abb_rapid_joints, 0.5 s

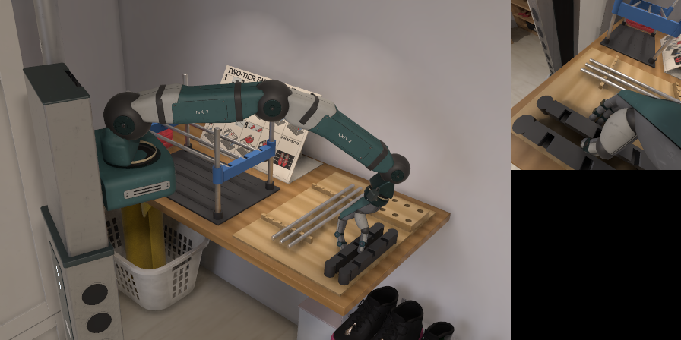R joints 29 76 49 79 -129, 534 -303 35, -21 -42 -88, -31 89 -34, 32, tips 15 24 124, 24 70 125, 6 70 125. Torso joints 698. Base. Camera -290 -1239 929, 43 76 -48, 88 -48 2
MoveAbsJ [29.0,76.0,49.4,78.9,-128.7], vmax, fine, tool0;
g_MoveTo 31.5;
Set_thumb [14.9,23.5,124.1];
Set_index [24.1,70.0,125.2];
Set_middle [6.0,70.1,125.2];
Set_torso [698.0];
Set_base [0.0,0.0,0.0];

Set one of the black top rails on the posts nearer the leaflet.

MoveAbsJ [29.0,75.9,49.5,78.9,-128.8], vmax, fine, tool0;
g_MoveTo 23.2;
Set_thumb [14.9,25.4,124.2];
Set_index [24.2,61.4,125.3];
Set_middle [6.0,68.4,125.5];
Set_base [0.2,0.0,0.0];
